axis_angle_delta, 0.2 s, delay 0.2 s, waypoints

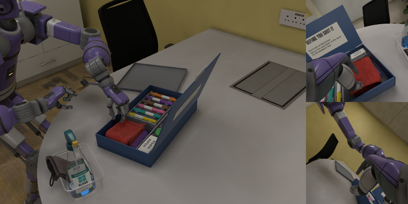R 422 -89 118, 37 62 -69, 14 69 71, 25, tips 15 19 124, 15 75 125, 7 43 75, -10 40 66. L 647 -122 92, -1 -13 -99, -98 21 -2, 14, tips 15 -26 124, 15 -68 126, 6 -43 75, -10 -40 66. Base. Camera 1138 -1020 847, -29 78 -56, 95 32 -4

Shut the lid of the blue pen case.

right position: 0.0 0.1 0.0; rotation: -0.92 0.17 -0.35 0.2; gripper: 2.4; thumb: 0.1 0.1 0.0; index: 0.0 -0.1 0.0; ring: 0.0 0.0 0.0
left position: -0.7 1.1 2.6; rotation: -0.25 -0.97 0.03 2.0; gripper: 1.7; thumb: 0.0 0.2 0.0; index: 0.0 -0.2 0.0; middle: 0.0 0.0 -0.1; ring: 0.0 0.0 0.0
base: -0.1 0.0 0.0
